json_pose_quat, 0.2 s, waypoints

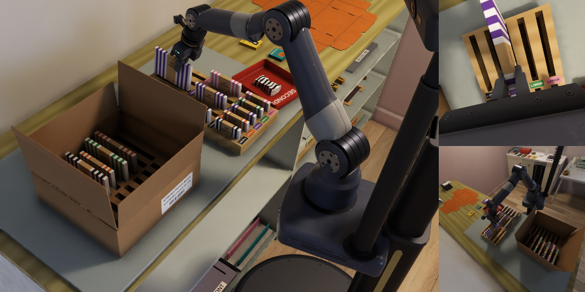R 646 -238 136, 32 -7 -94, -24 -97 -1, 14. Base. Camera 66 1012 1121, 23 -68 -70, -93 -37 6
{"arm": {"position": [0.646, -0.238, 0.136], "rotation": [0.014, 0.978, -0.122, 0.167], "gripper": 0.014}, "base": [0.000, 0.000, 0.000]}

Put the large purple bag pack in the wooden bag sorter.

{"arm": {"position": [0.644, -0.237, 0.129], "rotation": [0.015, 0.979, -0.122, 0.165], "gripper": 0.010}}
